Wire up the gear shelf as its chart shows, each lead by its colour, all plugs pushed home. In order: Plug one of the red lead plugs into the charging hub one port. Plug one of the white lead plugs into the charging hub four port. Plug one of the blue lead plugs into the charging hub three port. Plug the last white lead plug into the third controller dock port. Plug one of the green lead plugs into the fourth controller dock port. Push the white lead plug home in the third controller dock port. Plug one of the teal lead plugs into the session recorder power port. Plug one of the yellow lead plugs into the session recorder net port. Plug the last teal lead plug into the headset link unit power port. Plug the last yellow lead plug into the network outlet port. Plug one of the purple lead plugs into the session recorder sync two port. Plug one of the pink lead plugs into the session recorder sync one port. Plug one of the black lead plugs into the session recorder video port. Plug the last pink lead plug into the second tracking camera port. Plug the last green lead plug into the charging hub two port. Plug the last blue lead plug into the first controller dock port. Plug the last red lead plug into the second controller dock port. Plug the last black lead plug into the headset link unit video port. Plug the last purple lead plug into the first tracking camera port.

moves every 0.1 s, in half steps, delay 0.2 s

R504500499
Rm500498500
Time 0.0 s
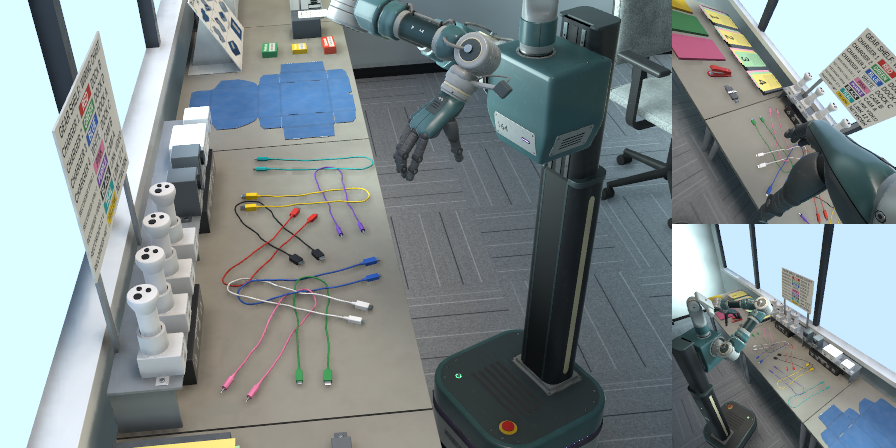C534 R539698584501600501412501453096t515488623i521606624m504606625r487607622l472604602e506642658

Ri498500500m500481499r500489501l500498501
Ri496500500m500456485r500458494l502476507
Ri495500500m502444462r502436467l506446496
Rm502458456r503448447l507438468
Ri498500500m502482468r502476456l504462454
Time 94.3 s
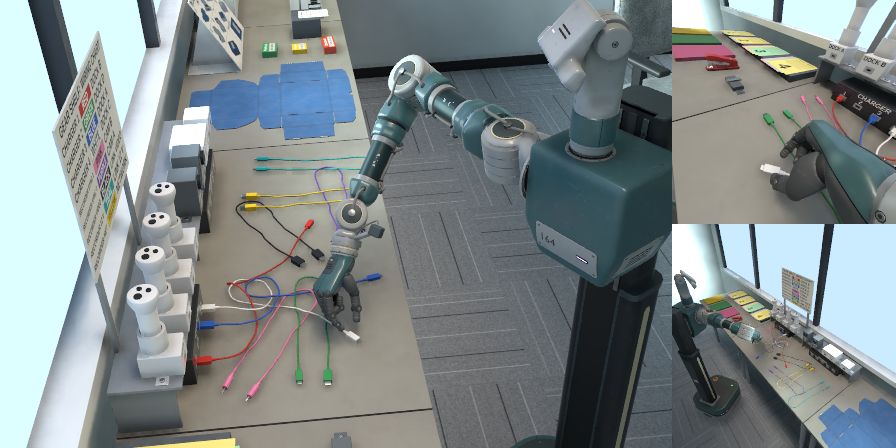C534 R494780568529589465422500437014t515526625i515567626m506544571r490541564l478539558e538684648

Rr500499501e493496497
Rm500500501
hold
hold
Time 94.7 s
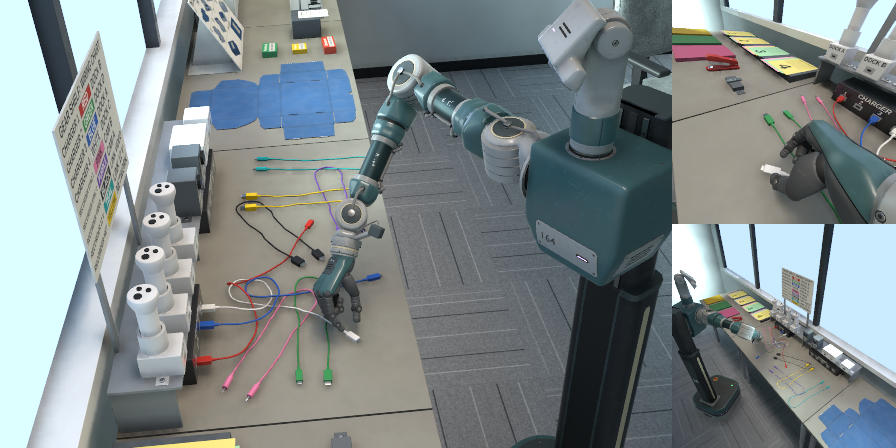C534 R494780567529589465422500437014t515526625i515567626m506544574r490540566l479539559e537684648

R498480504500488500500
R496468508502478499500
R497486507502482499500
R500514500
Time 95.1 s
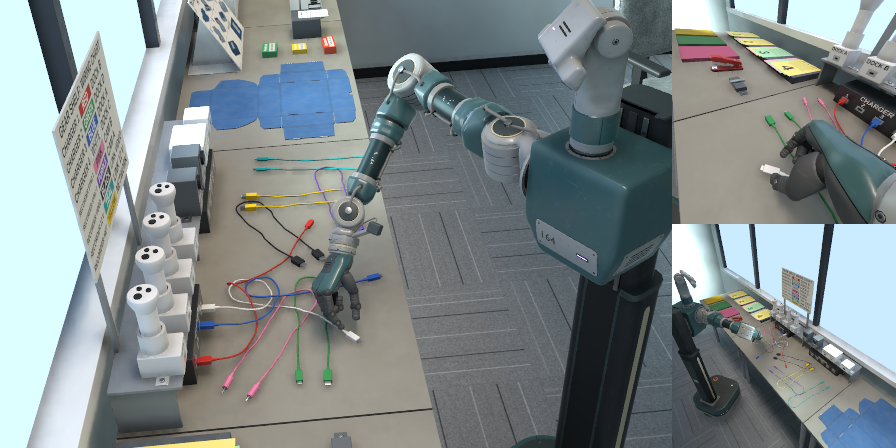C534 R493778568531589466426500433014t515526625i515567626m506544574r490540566l479539559e537683648

R501518497
R502510499
hold
hold
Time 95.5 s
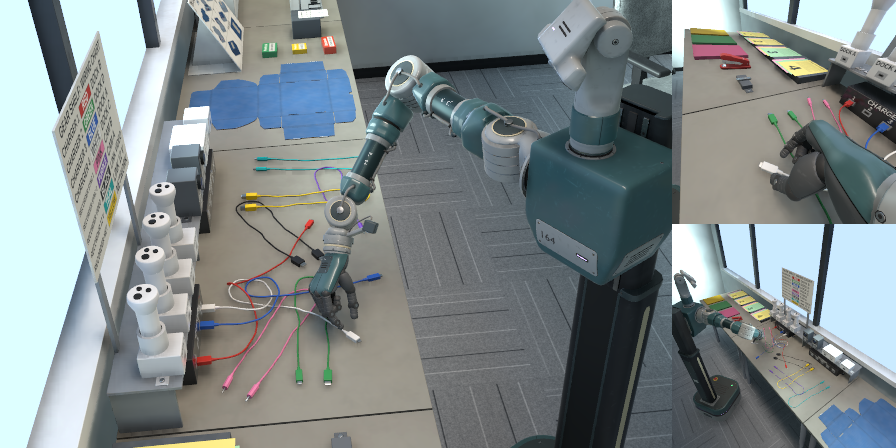C534 R493779569533589469430501429014t515526625i515567626m506544574r490540566l479539559e536684647

hold
R503510493
R508522490
R509528489
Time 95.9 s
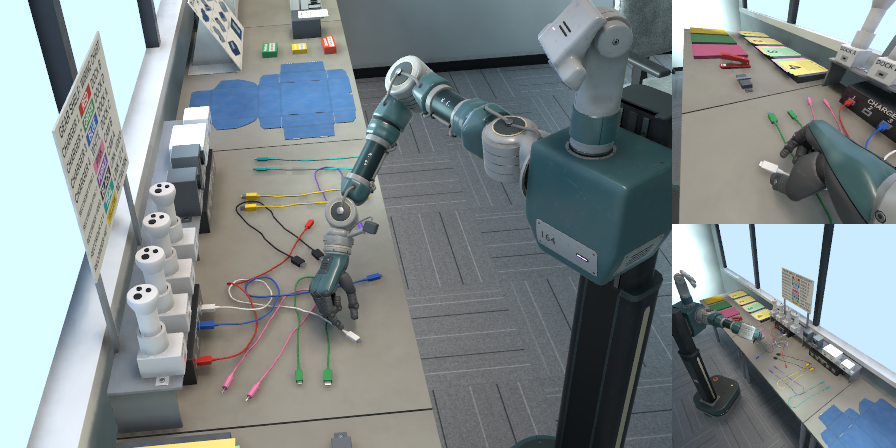C534 R493780569533589469429501429014t515526625i515567626m506544574r490540566l479539559e536684647

R509528492
R506522494
R505516497
hold
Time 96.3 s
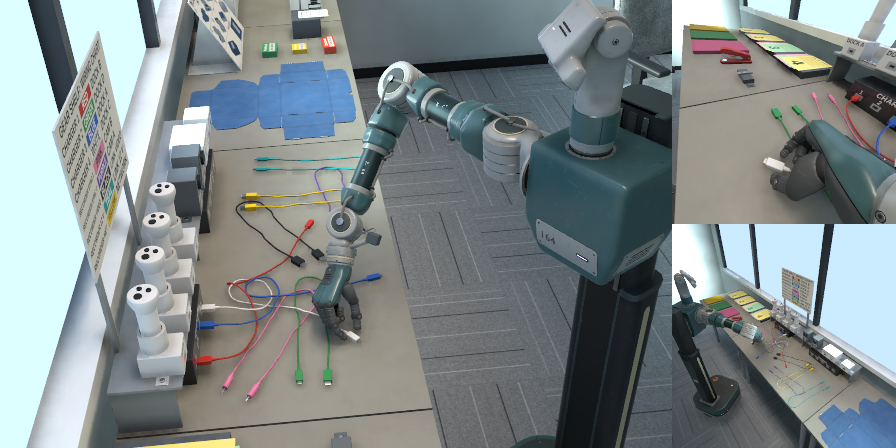C534 R495786567533589469430501429014t515526625i515567626m506544574r490540566l479539559e532686645

R504506499t499501500
hold
Rt498501500
Rt498504500i499498500
R503504498t499506500i500495500
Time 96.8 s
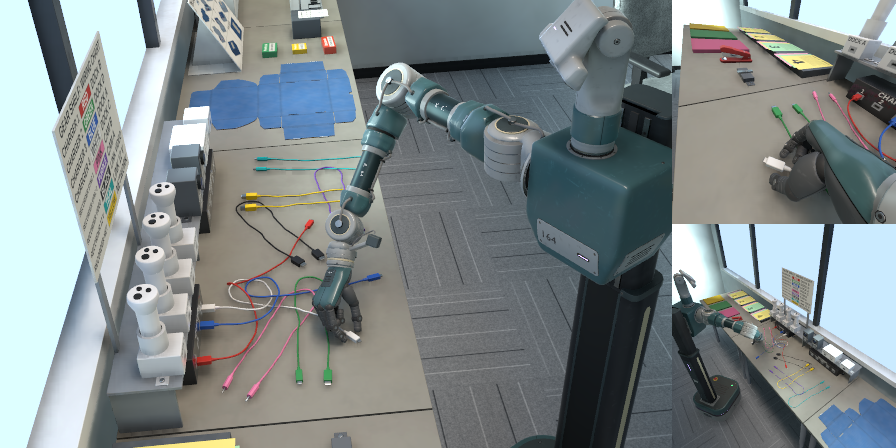C534 R494787567533589469430501429015t516526625i516567625m506544574r490540566l479539559e530686644

R502502499
Rt499507500i500494500
R504502499t498506500i500494500
Rt498506500i500493500
Rt499507499i501492499e494496499
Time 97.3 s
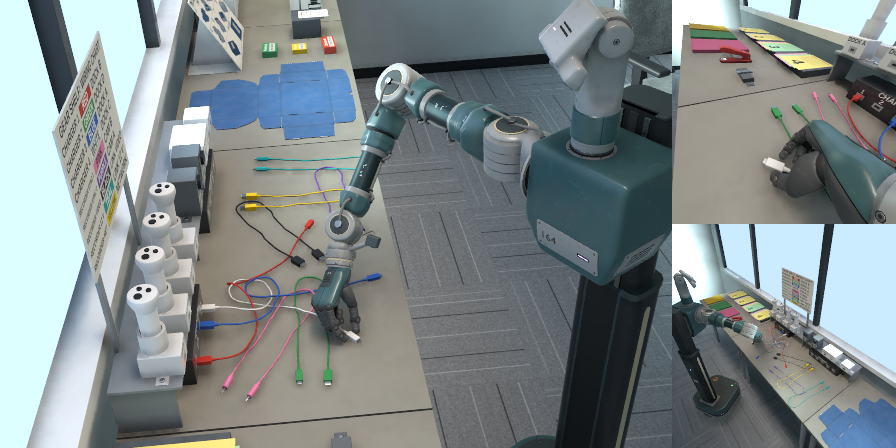C534 R494787566533589468430501429009t517530625i516564626m506544574r490540566l479539559e530686644

R504502499t499508499i501492499
R503500498t499507498i501493498
R503490498t499514495i502487495m500500497r500500498l500500498
R503476498t500520492i503481492r500500497
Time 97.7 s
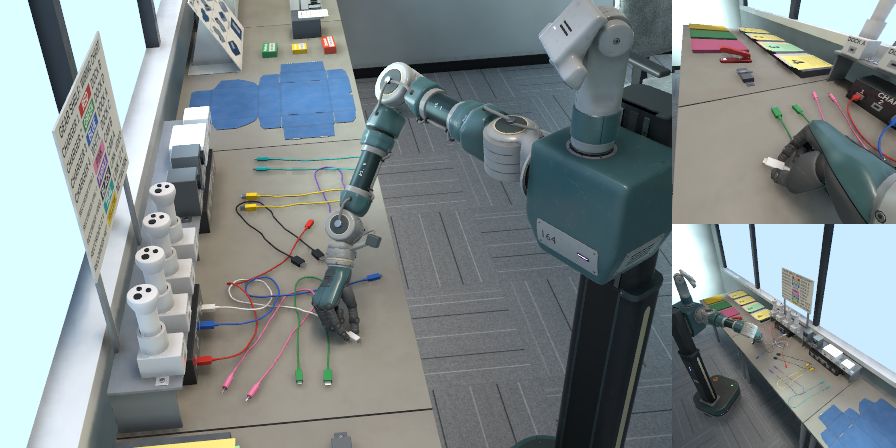C534 R494787567533589468429501429003t517533625i516559626m506544574r490540566l479539559e530686644

R503450498t501518493i503483493m500500497l501500497
R503432501t501512496i502489496m500500497r500500497
R504446502t501509497i501490497m500500497r500500497l501501498
R502472499m500500497l500500498
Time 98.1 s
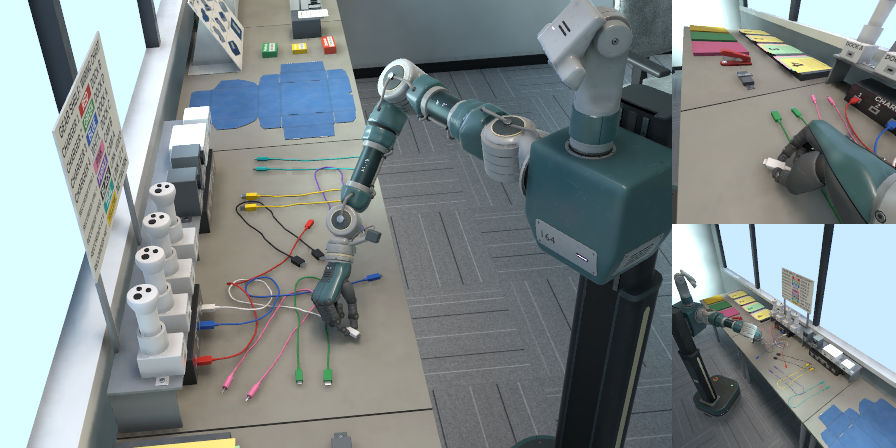C534 R494782566533589469429501429001t515535625i516558626m506544572r490540563l479539557e533684646

R501490497i502490497m500500497r500500497l500500498
R501496497m500500497l500500498
hold
Rm500500497r499501498l500501498
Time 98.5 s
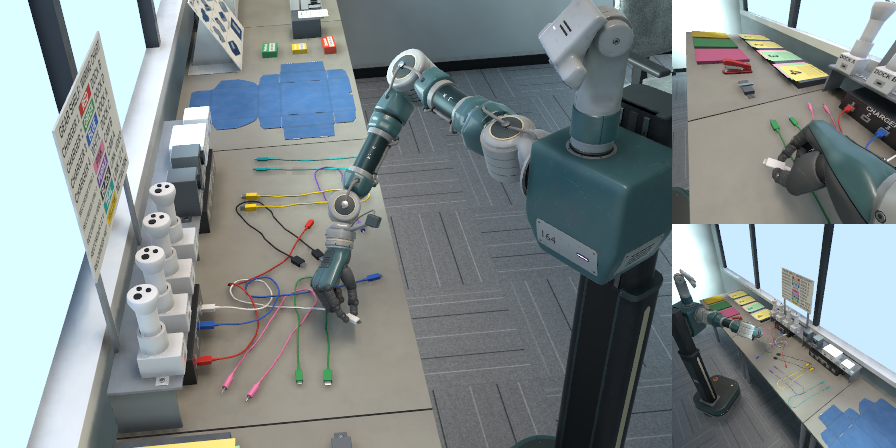C534 R494774567533589469429501429002t515534624i516558626m506544568r491540560l479540555e537681648

R503500498
R503512498
R503526498t502510498m500501498r500501499l500501499
R502542499
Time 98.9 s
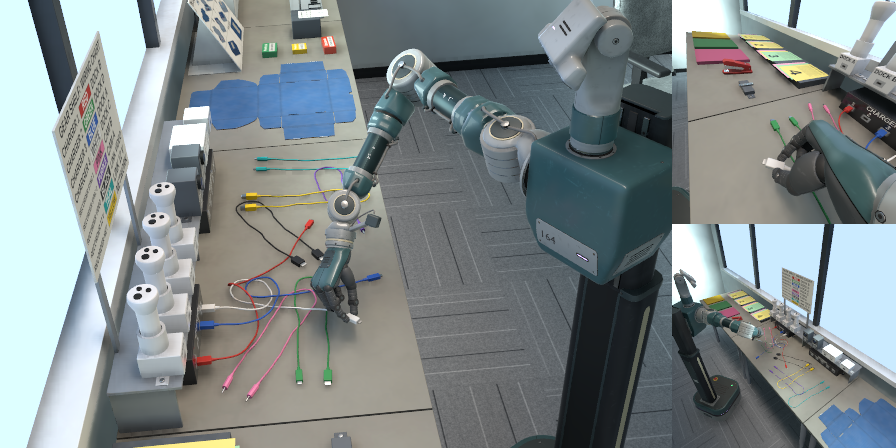C534 R494774567533589469429501429002t515534624i516558626m506544565r490541558l479541552e537681648

R503550498
R502540499t502510497r500501499
R502526499
R502512499
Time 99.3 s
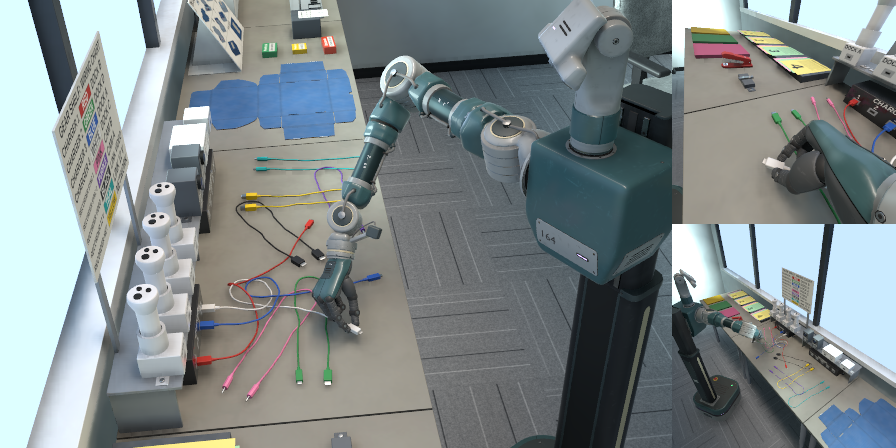C534 R495783567533589469429501429003t516534625i516558626m506545563r490541557l478542551e532684645

hold
hold
hold
hold
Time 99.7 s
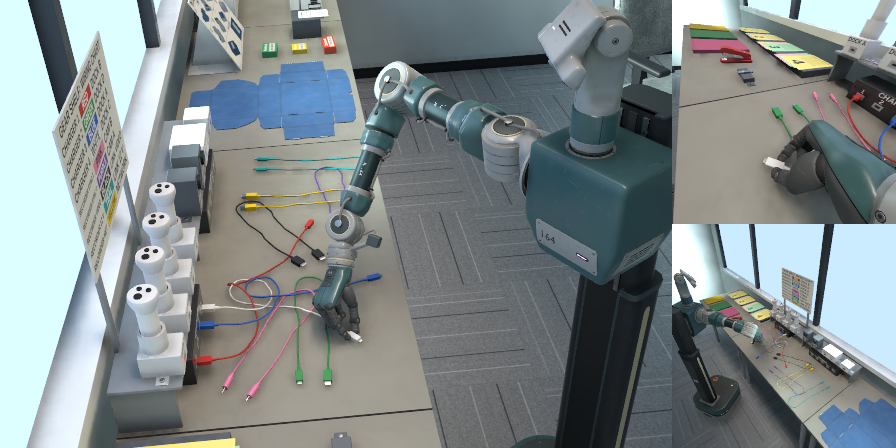C534 R495787567533589469430501429003t517534625i516558626m506545563r490542556l478542551e530685644

hold
R503498501
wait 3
R502496499t500505499i500495499
Rt499500500i500499500
Rt500499500i500501500
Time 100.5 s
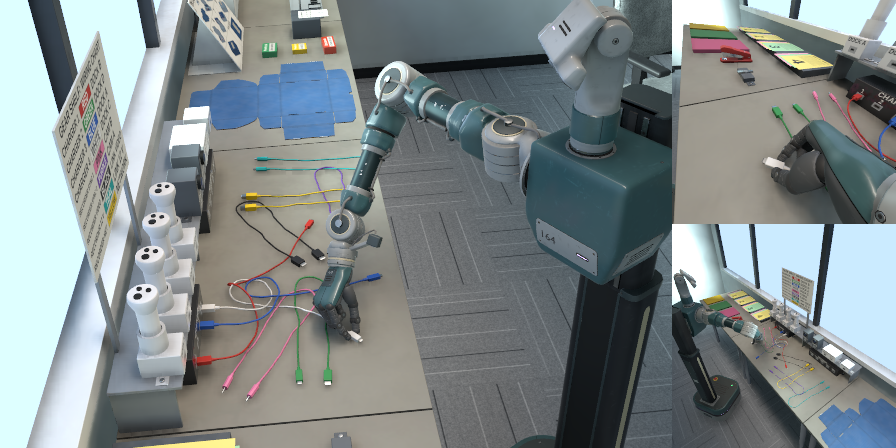C534 R495787567533589469429501429003t517534625i516558626m506545563r490542556l478542551e530685644

Rt500498500i500501500
R502494499t501498500i500502500
R501490502t501497500i500503500
R495472511t499493499i499508499m500499504r500499504l500499501
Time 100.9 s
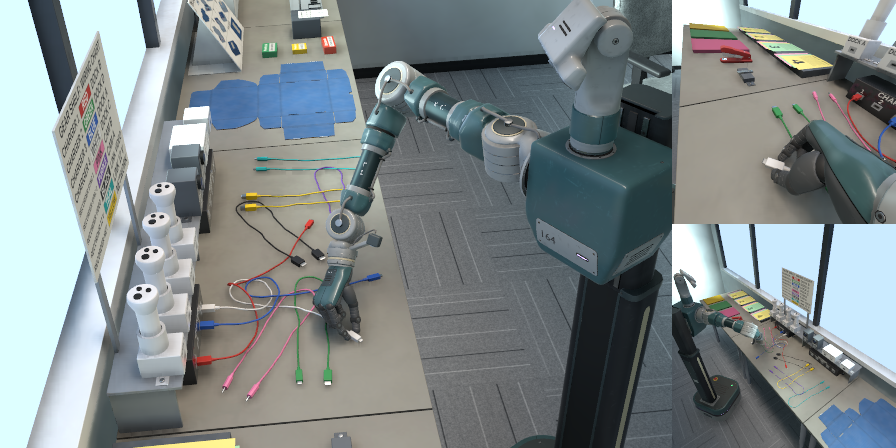C534 R495786567533589469429501429005t517532625i516560626m506545563r490542556l478542551e530685644

R491456516t498495499i499507499l500498505
R493466512m500499508r500497504l500499504
Rm500500505r500499505l500499503
Rm500501504l500500502
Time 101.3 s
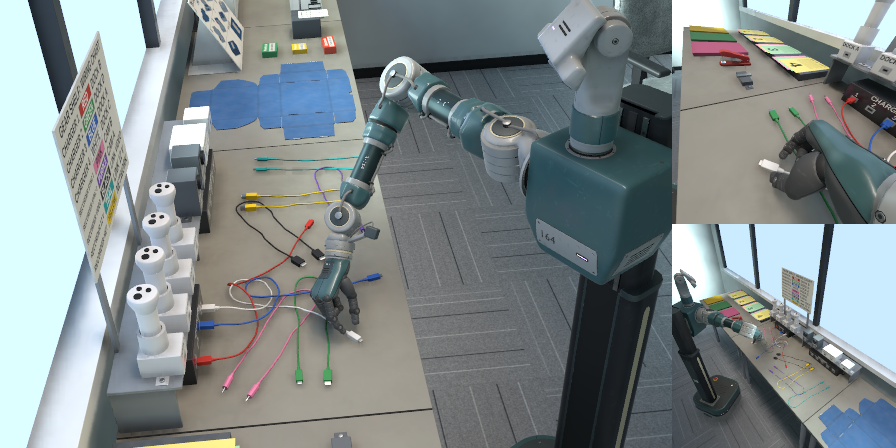C534 R493781569533589469429501429014t516527625i515566626m506544566r490541559l478540553e534683646

Ri500499500m500500502r500501503
Rm500500502r500500502l501500502
Rm500500502r500500502
R503482498m500500502l500500502
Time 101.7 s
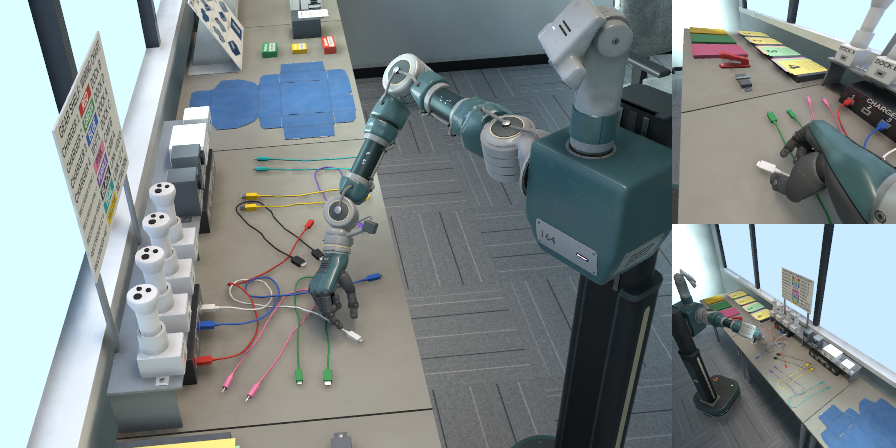C534 R493780569533589469429501429015t515526624i515568626m507544571r490540564l478540557e535683646

R502452496l500500502
R502436496m500500501
R502436496500498500500
R501442494
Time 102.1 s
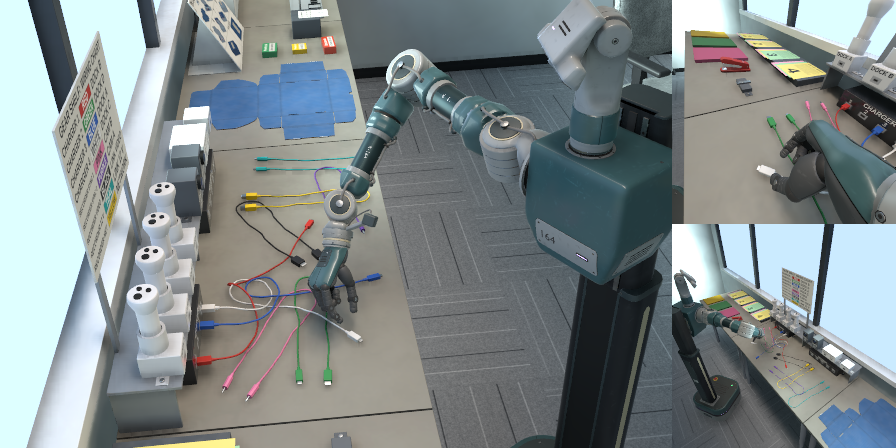C534 R493774569533589469429501429015t515526624i515567626m507544573r490540566l478540559e537681647

R500444493
R501458494
R502480496
hold
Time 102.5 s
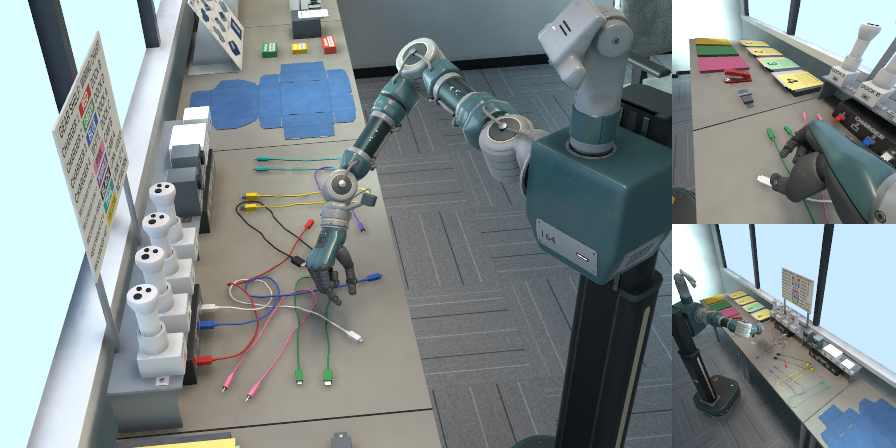C534 R493762568533589469430501429015t515526624i515567626m507544574r490540566l478540560e542676649

hold
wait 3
R501500497
hold
hold
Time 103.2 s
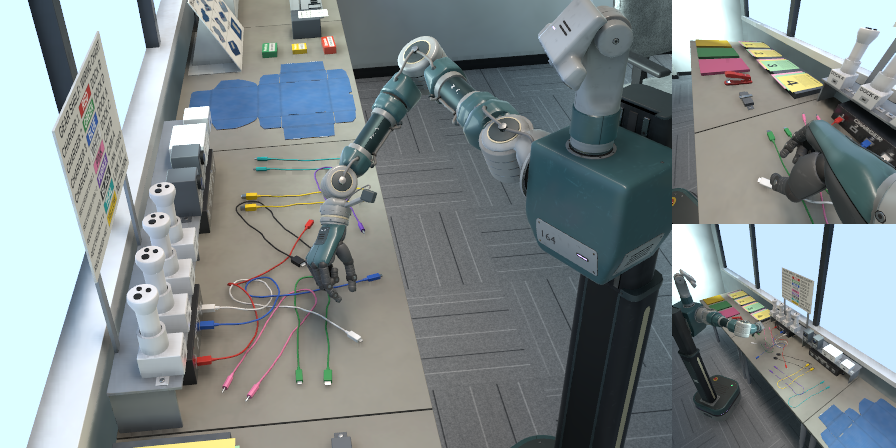C534 R493760568533589469430501429015t515526624i515567626m507544574r490540566l478540560e543675650

hold
R503494498
R503480498e503488501
R502464499e503474501
R502452499e504464502
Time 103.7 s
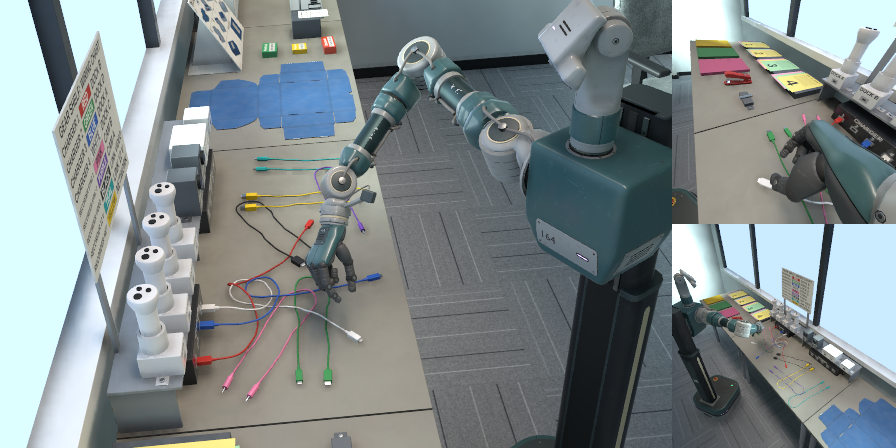C534 R493760568533589469430501429015t515526624i515567626m507544574r490540566l478540560e542675650

R502450496e501458502
R502454496e498456501
R502462499e494460499
R502478499e494472499
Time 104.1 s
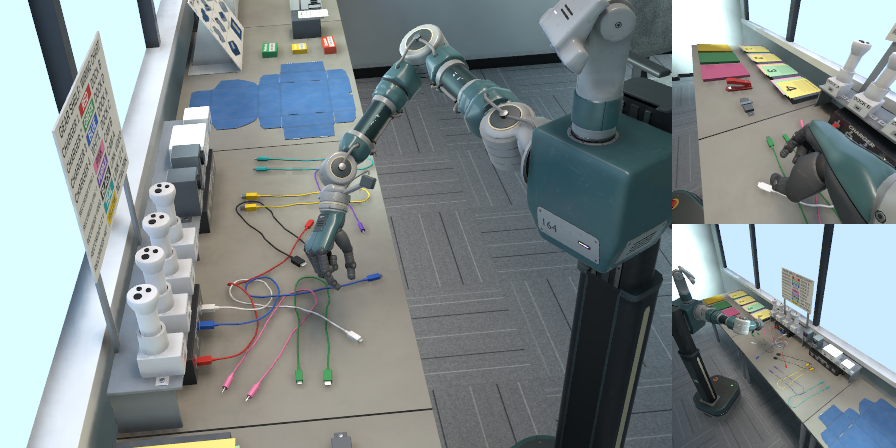C534 R493751568533589469430501429015t515526624i515567626m507544574r490540566l478540560e543667650

Re497492499
hold
R502498499
hold
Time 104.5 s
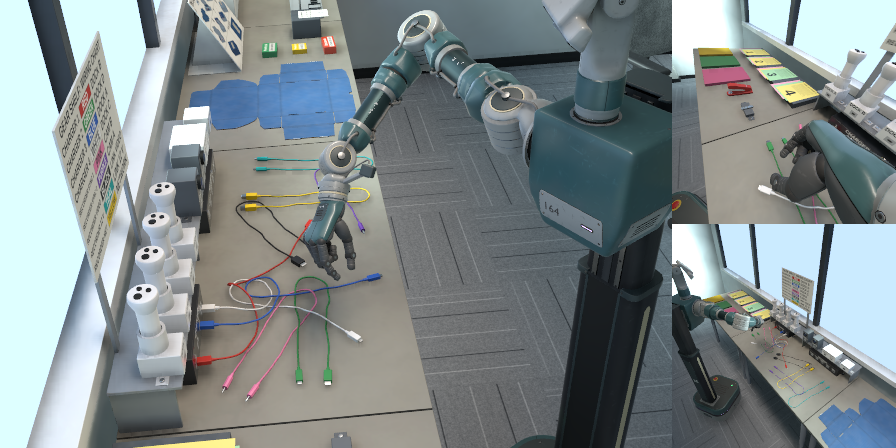C534 R493746568533589469430501429015t515526624i515567626m507544574r490540566l478540560e542661650

hold
R503534498
R504572499
R504594499500498500500
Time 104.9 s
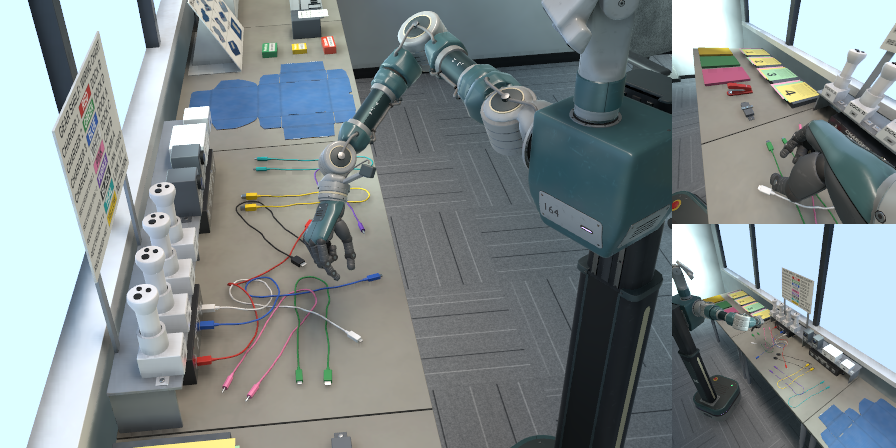C534 R493746568533589469430501428015t515526624i515567626m507544574r490540566l478540560e543661650

R506598501
R504590499500500500500
R503576501
R501556502
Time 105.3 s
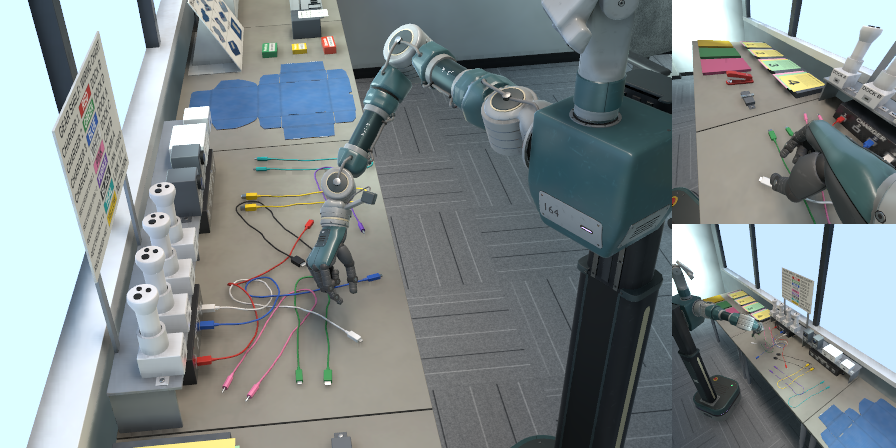C534 R493764568534589469431501428015t515526624i515567626m507544574r490540566l478540560e534667646

R501538502
R502522499
R503508498
hold
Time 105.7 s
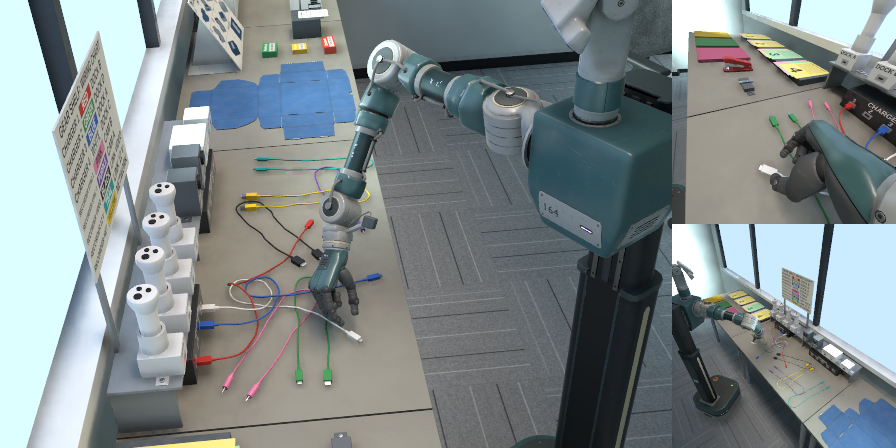C534 R493778569534589469431501428015t515526624i515567626m507544574r490540566l478540560e526672641

hold
R502498499
hold
R505504497
R508514494
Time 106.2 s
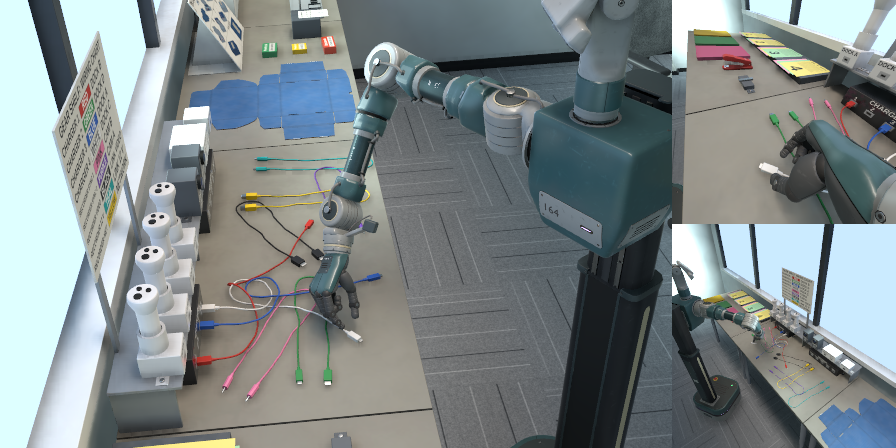C534 R494779569534589469431501428015t515526624i515567626m507544574r490540566l478540560e525673641

R510524493499498503500
R510528493
R507526493
R506520494
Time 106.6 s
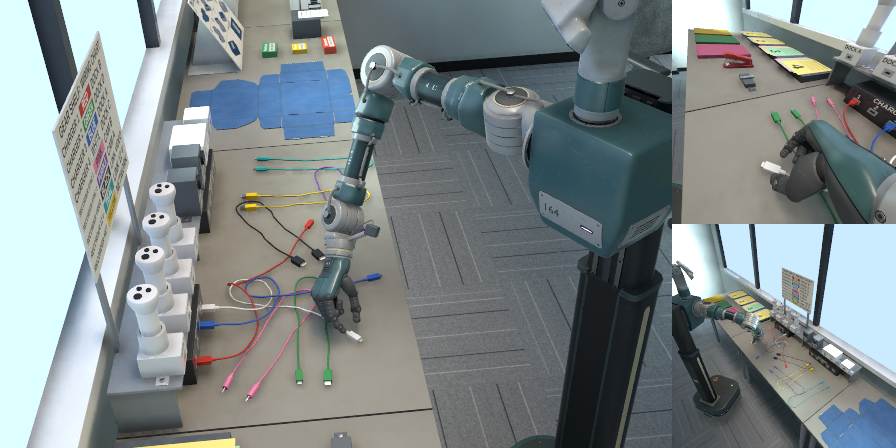C534 R495782568534589469431501428015t515526624i515567626m507544574r490540566l478540560e522673639

R505512497
hold
hold
Rt499500500
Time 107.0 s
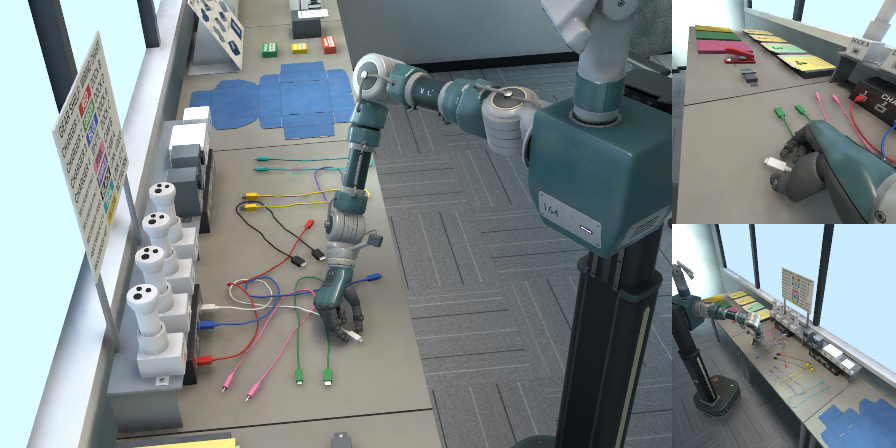C534 R495787567533589469431500427015t516526624i515567626m507544574r490540566l478540560e518675635

hold
Rt499504500i500495500
R502500499e504506499
Ri500494500e504506502
Rt499504500i500494500
Rt499504500i500494500
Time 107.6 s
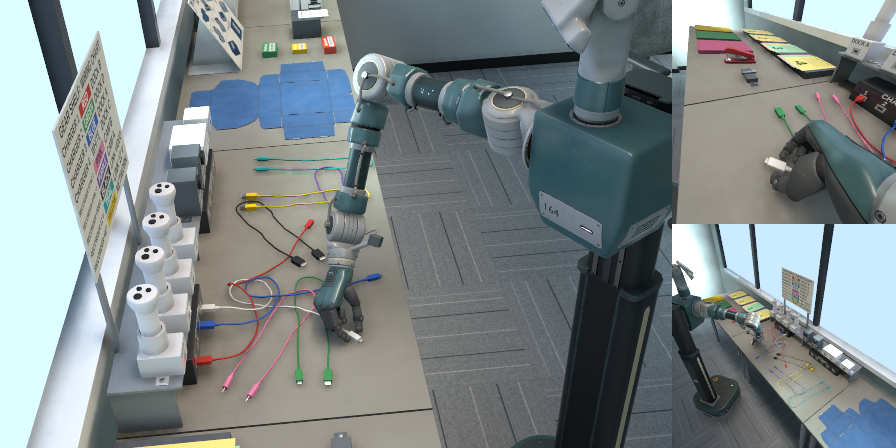C534 R495787566533589469431500427011t516528624i515564626m507544574r490540566l478540560e519675636

Rt499504500i501494500
Rt499505500i501493500
Rt499506500i500496500
R502494499t499507498i501493497
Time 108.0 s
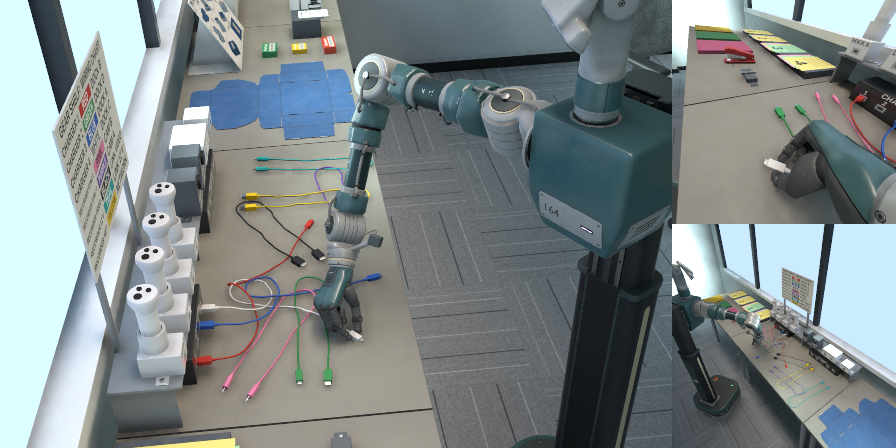C534 R496787567533589469431500427006t516530625i516558626m507544574r490540566l478540560e519676636

R502486499t500514495i502486494m500500497r500500497l500500498
R503464498t501516494i503483493l501500497
R503436498498500501500t502510497i502490496m500500497r500500497
R503436501t501508498i501492497m500500497r500500497l501501498
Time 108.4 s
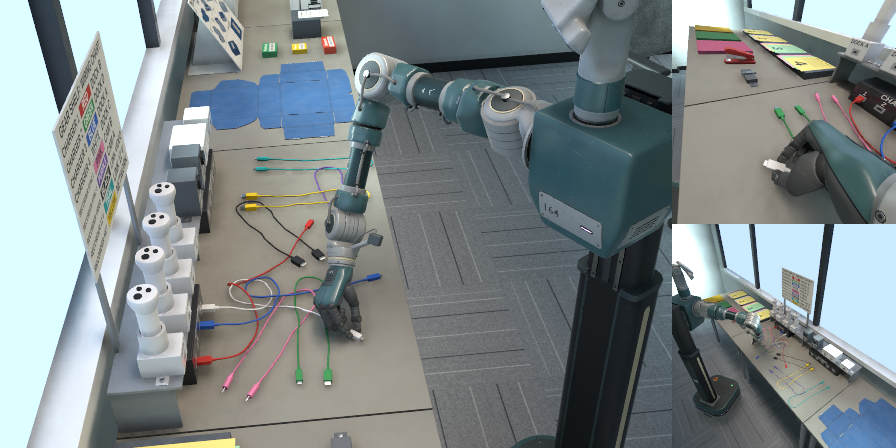C534 R495786567533589469431500427003t515532625i516556626m507544573r490540565l478540559e520675637

R501460502m500500497r500500497l501500498
R503484501t501508498m500500497l500500498
R501494497m500500497r500500497l500500498
hold
